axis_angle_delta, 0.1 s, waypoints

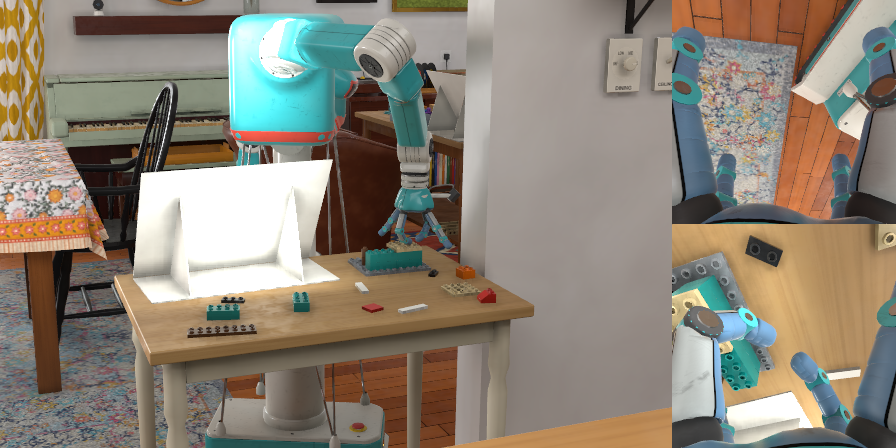R 317 -322 821, 0 -1 -100, -61 -79 0, 20, tips 0 -17 111, 94 0 110, 0 17 111, -92 0 112. L -131 349 476, 7 -3 -100, 97 -22 8, 126, tips 0 73 123, 73 0 123, 0 -73 123, -73 0 123. Base. Camera 338 -2334 1339, -9 97 -23, 100 10 0

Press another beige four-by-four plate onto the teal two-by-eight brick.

right position: 2.0 -2.9 -0.8; rotation: 0.00 0.00 1.00 12.9; gripper: 2.1; thumb: 0.0 -0.1 0.0; index: 0.3 0.0 -0.3; middle: 0.0 0.1 0.0; ring: -0.3 0.0 -0.3
left position: 0.0 0.0 0.1; rotation: -0.19 0.85 -0.49 0.3
base: 0.1 0.0 0.0
